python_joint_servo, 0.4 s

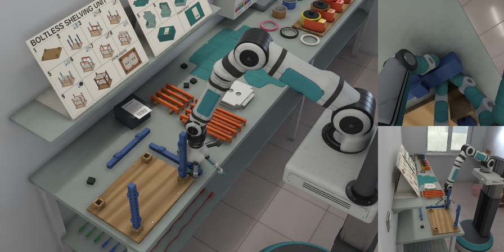R joints -14 60 101 -1 20 -75, 544 119 16, 0 0 -100, 1 100 0, 19, tips 0 -17 147, 107 -35 134, 10 15 147, -10 15 147, -105 -34 136. Torso joints 874. Base. Camera -103 1121 1417, 40 -59 -70, -82 -57 1
arm.servo_j([-0.240, 1.041, 1.756, -0.009, 0.345, -1.309])
arm.gripper.move(0.019)
arm.move_thumb(0.000, -0.017, 0.147)
arm.move_index(0.107, -0.035, 0.134)
arm.move_middle(0.010, 0.015, 0.147)
arm.move_ring(-0.010, 0.015, 0.147)
arm.move_little(-0.105, -0.034, 0.136)
torso.move(0.874)
base.move(0.000, 0.000, 0.000)

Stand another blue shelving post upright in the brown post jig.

arm.servo_j([-0.239, 1.008, 1.775, -0.008, 0.360, -1.311])
arm.gripper.move(0.005)
arm.move_thumb(0.000, -0.011, 0.144)
arm.move_index(0.098, -0.032, 0.140)
arm.move_middle(0.007, 0.010, 0.145)
arm.move_ring(-0.008, 0.009, 0.144)
arm.move_little(-0.098, -0.032, 0.141)
